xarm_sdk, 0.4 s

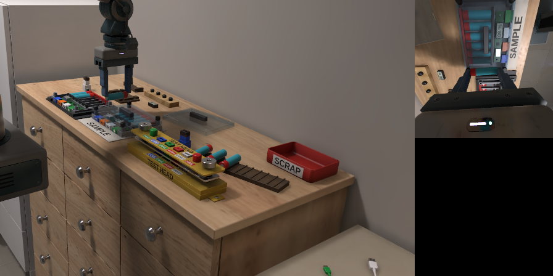R 493 143 980, 0 0 -100, -100 0 0, 63. Base. Camera -175 -922 1336, 65 67 -36, 74 -67 7
arm.set_servo_cartesian([493.3, 142.8, 980.5, -179.9, -0.2, -90.0])
arm.set_gripper_position(485)
base.move(0.0, 0.0, 0.0)

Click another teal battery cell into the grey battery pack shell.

arm.set_servo_cartesian([485.6, 249.4, 977.8, -179.9, 0.1, -92.6])
arm.set_gripper_position(408)
